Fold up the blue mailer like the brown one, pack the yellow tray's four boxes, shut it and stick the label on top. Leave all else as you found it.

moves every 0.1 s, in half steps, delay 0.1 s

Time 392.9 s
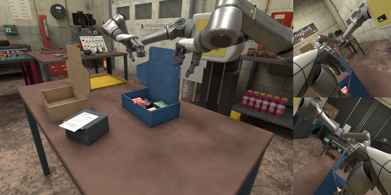C522 R488534475536589472565455439056t513514634i525586635m507586635r489587631e474527582 L535534407486589543535544418055t513485634i526414635m507414636r489456571e628518389

R531518526464488505500 L537516518507510537500
R529518524464488505500 L534518521507512537500
R529518524463488507500 L532520520505512536500
R529520524463490507500 L532520520507512537500
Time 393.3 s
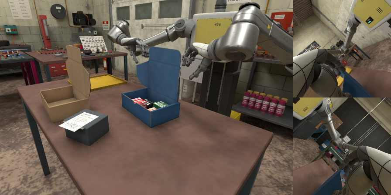C522 R493537480535581452572444458054t513516634i525586635m507586635r489587631e479536591 L542537411466581548516555418054t513484634i526414635m507414636r489456571e639528391

R531520522463490507500 L532518520507510537500
R531524516466490506500 L525522525505510536500
R530532503470490505500 L512532528504510532500
R525538484476492504500 L493538529504508524500e488542522
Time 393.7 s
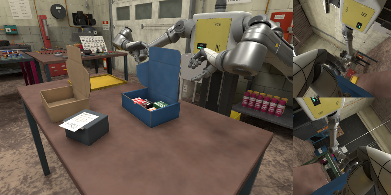C522 R499541484534567434577440479054t513516634i525586635m507586635r489587631e487549596 L547541415449567554494560420054t513484634i526414635m507414636r489456571e646539395

R514538460 L469540525e469528515
R504530458 L462530519e463516509
R502514476 L477514511e474506504
hold
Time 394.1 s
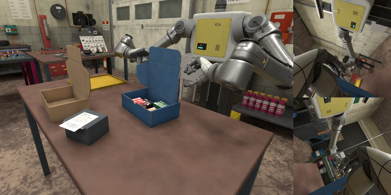C522 R502548477536560429579440489054t513516634i525586635m507586635r489587631e491556590 L542548420445560557484560422054t513484634i526414635m507414636r489456571e642546399

hold
hold
hold
R500500500
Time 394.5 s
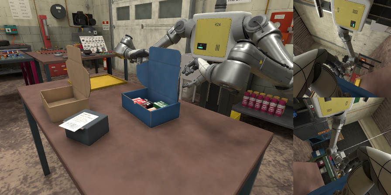C522 R502548477536561429579440488054t513516634i525586635m507586635r489587631e491557590 L541549421445561557485560422054t513484634i526414635m507414636r489456571e642546399

R500500500 L500498500
L500498500
R502498500
hold
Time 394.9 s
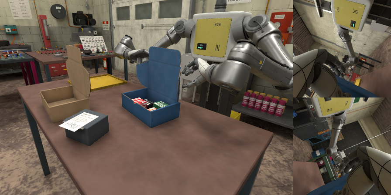C522 R502549476536561429579440488054t513516634i525586635m507586635r489587631e491557590 L541549420445561557485560422054t513484634i526414635m507414636r489456571e641546399

hold
R496500483 L481500501
R488502466 L462502503
R483504463 L456504501
R486506467 L463506499
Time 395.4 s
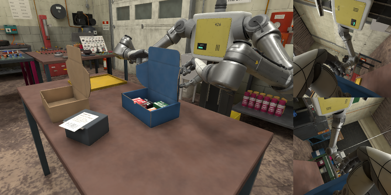C522 R501549473536561429579440488054t513516634i525586635m507586635r489587631e490557586 L537549420445561557485560422054t513484634i526414635m507414636r489456571e637546399

R493506471 L468506502
R495506472 L472506505
R496506474 L476506506500500500500
R496508476501502496500 L476508504502500499500
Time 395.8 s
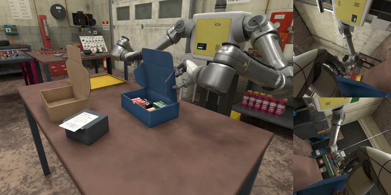C522 R498551466536561429579440488055t513515634i525586635m507586635r489587631e489557579 L530551420445561557485560422055t513485634i526414635m507414636r489456571e630546400

R491508479505504489500 L475510500508496492500r500500501
R485510480509506482500e499498479 L475512494514494485500
R478514480512508476500t500501501e499500479 L472514487519492480500
R476518480513510472500e501504478 L471518484520490478500t500498500
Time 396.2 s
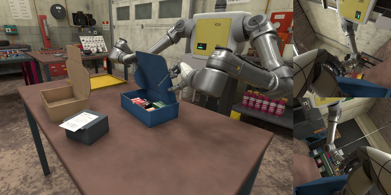C522 R496553462538561430574435484056t513515634i525586635m507586635r489587631e489557575 L525553420447560560490565425055t513486634i526414635m507414636r489457571e625546401

R476522482514510470500 L473522485520490476500
R478524482515510473500t500502500 L475524485520490476500
R480526482515510473500t500502500 L476528488520490476500
R481528485515510473500t500502500 L478530488520490476500
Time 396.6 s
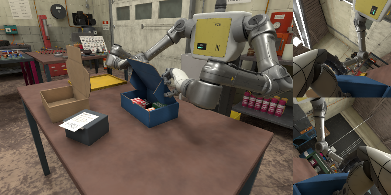C522 R491557458546559434558424472056t513514635i525586635m507586635r489587631e490558572 L519557416453559565506576435054t513484634i526414635m507414636r489456572e619546402

R483530487517510473500t500503500 L480528489518490476500e473494508
R486526488516510479500 L485526492514488477500e483494502
R495514497513512499500 L495514497497488487500
R503502505512512519500 L506504500478488497500
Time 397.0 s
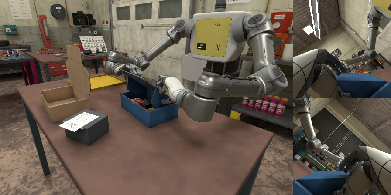C522 R487563455552558437542419459055t513515634i525586635m507586635r489588631e491559569 L515563413458559569525581447054t513484634i526414635m507414636r489456572e615545404

R506496510511512532500 L512494501467488500500
R504496509512512534500t500502499r500497500 L512492501465488501500t500499501
R504498509513512532500e475464533 L510494501467490502500t500500501
R502496509511510532500r500495500 L510498501467490500500t500501500
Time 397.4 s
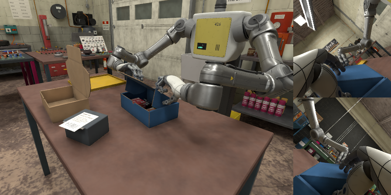C522 R486564456534571439552431449055t513515634i525586635m507586635r489590632e488555577 L516564413454572553531568434054t513484634i526414635m507414636r489456572e624544400

R502498509511510532500 L508498500465488499500
R504498509513512532500t500499500r499494499 L510496501465488499500
R506498510513512532500 L510496501467490500500e534472482
R504498509511510532500 L510498501467490500500e531472483
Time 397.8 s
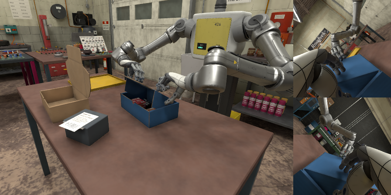C522 R486564458512582444561449439053t513517634i525586635m507586635r489588632e483547583 L518564411451582530537550422055t513485634i526414635m507413636r489456572e633541397

R504498509511510532500 L510498501465488501500
R504500507511510530500t500499500 L508502502469490500500
R501512502511508513500r500501501 L502512500485494494500
R497526497512502495500r501503501 L497526497501498488500m500503499
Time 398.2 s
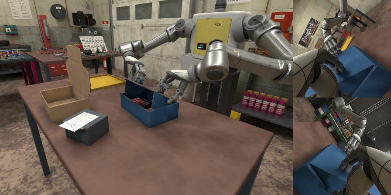C522 R485564460489586451565469431054t513516634i525586635m507587635r488584631e481542586 L519564411450586506543531415056t513485634i526414635m507412636r489456572e639535393

R493528496512500485500 L495528497510500484500
R495522497513500483500 L497522497513500483500
R500516500513500483500 L500514500513500483500
R501516502513500483500 L500514500513500481500m501501500
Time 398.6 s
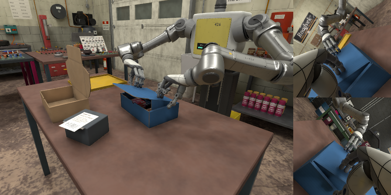C522 R484569459495591458562470428055t513516634i525586635m507587635r489586632e480542583 L519569410459591509547530417055t513485634i526414635m507414635r489456572e635535394

R501520502516500477500m500499501 L500518500517500475500
R500524500519500474500 L501522502517500473500
R502516500515500483500 L501516502511500482500m500500501
hold
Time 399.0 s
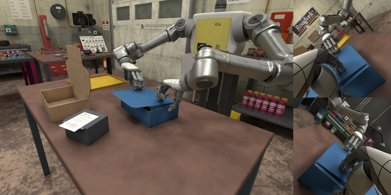C522 R485574460510594469557469424055t513516634i525586635m506586635r489586632e480541578 L519574410474595520552531420054t513485634i526414635m507415635r489456572e628534394

Lm499499501
hold
R500498500500500500500
L500498500
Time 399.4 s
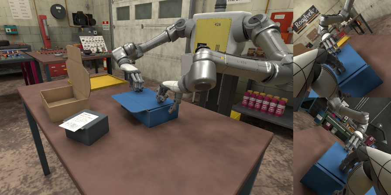C522 R486574460512595471557469423055t513516634i525586635m506586636r489586632e479541577 L520574410477595521553531421055t513485634i526414635m507414636r489456572e627534394

Rt500503500i500497500m500496499r500496500 L500490498t500503500i500496500m500497500
Rt501505500i500495500m500495499r500495500 L505478495t499506500i500493500m500493499
L509466496500498500500t498510500i500490500m500490500
Rt500504500i500498500m500498500 L510456502502494500500t498511500i500489500m500489500
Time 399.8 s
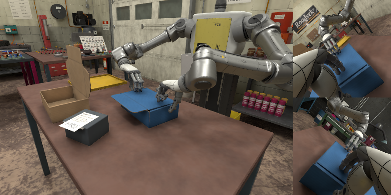C522 R485574460513595471557469424050t513518634i525584635m507584635r489584632e479541577 L520573410477595521553530421060t512487634i526411635m507411636r489456572e628533394

Rt501514498i499492499m500496499 L504460517502486500500t498511500i500489500m500489500e519484490
Rt502525495i499486498m500492499 L497478538503472503500e533496494
Rt502524494i499485497m500491498 L492492549505462503500
Rt498490502i500501501m500501501 L490498555505460503500
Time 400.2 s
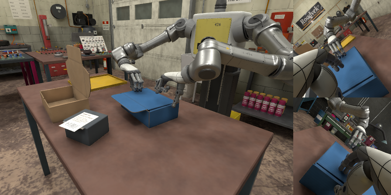C522 R485574460513595471557469424033t515530632i525580635m507579634r489582632e479541577 L520566413474595520561532428086t510500634i526398635m507398635r489456572e633530392

Rt497484502i501506501 L490500555505460505500t500501500
Rt497480503i501509502 L492500556505460505500
Rt499492501i501507501 L492500558505460505500
Rt500501500 L489500559507460506500e501586544
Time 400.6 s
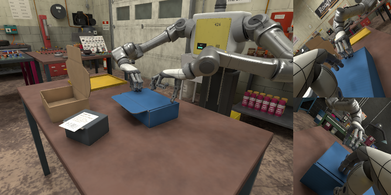C522 R485574460513595471557469423044t514520634i525580635m507580635r489582632e479541577 L518566424467593514579535449089t510502634i526397635m507397635r489456572e640534393

Ri500501500 L489500559507460506500
Ri500498499 L490500557505460505500
Rm500501500 L488502557503458505500
Ri500498500 L488504557503458505500
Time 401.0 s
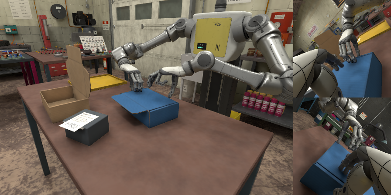C522 R485575460513595471557469423045t514520634i525583636m507580635r489582632e479541577 L515565435461592508588539475089t510502634i526397635m507397635r489456572e639553404

L488514548504464501500
L487530536501476494500
R496486507 L489538520500488492500
R487466517i499499500 L492538508499496489500
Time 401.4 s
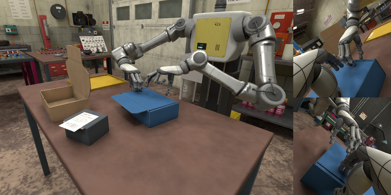C522 R485574460513595471557469423045t514521634i525581636m507581635r489582632e479541577 L512568445460592501592540498089t510502634i526397635m507397635r489456572e631569420

R475446508499502506500 L498528501498500491500
R462436478500504516500m500499500 L498514500500500492500
R452434445499506529500 L498506500500500492500
R452444422499508537500 L499504498500500492500
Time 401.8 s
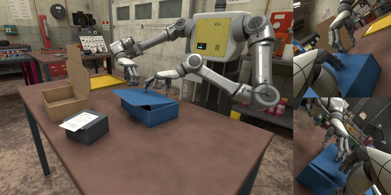C522 R480565460507595471557472423044t514521634i524581636m507581635r489582632e477536577 L511574446466594500594534500089t510502634i526397635m506396635r489456572e629570421

R456454413498508541500 L499504498500500492500
R459458409497510543500 L498504500500500492500
R472472406499508537500 Lm500499501
R490496401499506522500 L500500500
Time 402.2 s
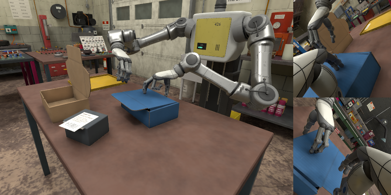C522 R468555443480593471558487420044t514521634i524580636m507580635r489582632e474528561 L510575445471596500596529500089t510502634i526397635m507397635r489456572e626568420

R507516405499502512500
R518526422
R517522451 Lm500499500
R510510478
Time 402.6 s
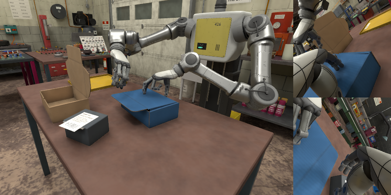C522 R467557424470591472557494418044t514521634i524580636m507580635r489582632e477527542 L510575445472596500596528500089t510502634i526397635m507396636r489456572e626568420

L501500502500500498500
Lt500498500i500501500m500501500r500500499
Lt500493501i500504501m500504500r500500497
Lt500490501i500505501m500506500
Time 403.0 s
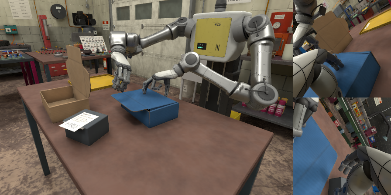C522 R468558421469591471557493418044t514521634i524580636m507580635r489582632e478528540 L510575445472596500596528500089t510501634i526397635m507396635r489456571e625568420

Lt500492501m500505500r500500497
R503498503 Lt500494500r500500497
Lt500496500m500503500r500500497
Lt500498500i500500499m500502500r500500497
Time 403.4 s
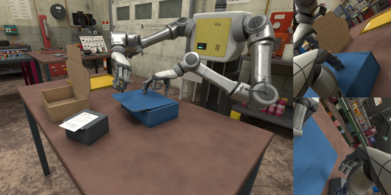C522 R468558421469591471557493418044t514521634i524580636m507580635r489582632e478528540 L510575445472596500596528500084t510499634i526401636m507397635r489456567e625568420

Lt499499500i500499499r500499498
Lt499500500m500501500
R502502500 L500500500t500501500i500498500r500499501
R503522503500502500500 Lr500500502
R501544502 L500500500500502500500m500500501r500501503
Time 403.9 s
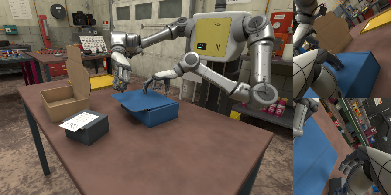C522 R468559421469591471557493418044t514521634i524580636m507580635r489582632e478528540 L510575445472596500596528500086t510500634i526399635m507398635r489455565e625568420

R494556499 Lt500501500i500499500
R487556493 L500498500500500502500r500501502
R493554494
R500548500 Lr500500502
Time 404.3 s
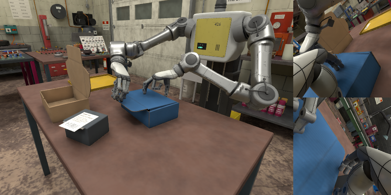C522 R467571420469591471557493418044t514521634i524580636m507580635r489582632e480533540 L510575445471596500596529500088t510502634i526398636m507397636r489457568e626568420

R501546502i501501500 L504496501501502504500i500498500m500499500r500500503
R501548502 L504496501500502508500
R500550500503500497500 L506494500501500513500
R500544500507500489500 L506494500500500515500
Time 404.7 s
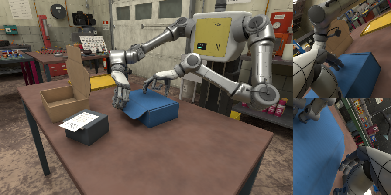C522 R467580420469591471557493418044t514521634i524581635m507580635r489582632e482538540 L510575445468595500595532499089t510502634i526396636m507397636r489457571e627569420

R503526503516498477500 L508492500499500520500
R507506506524496469500 L510490501499500527500
R511488507525496465500 L514488501500500531500
R515476508525496467500i502500500 L514490501500500533500
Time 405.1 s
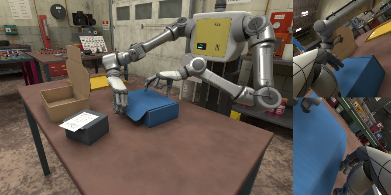C522 R467585421486597482556493418044t514521634i524581636m507580635r489582632e484536533 L511573445453588500588547499092t510504634i526396636m507397636r489457571e634574424

R520468509522496469500 L515490500500500533500t501496500
R524464512522496469500 L513492499498500531500t501493501
R525466515519496472500 L508496500498502524500t501492501
R525466515516496477500i503501500 L506496500499502518500t501491501
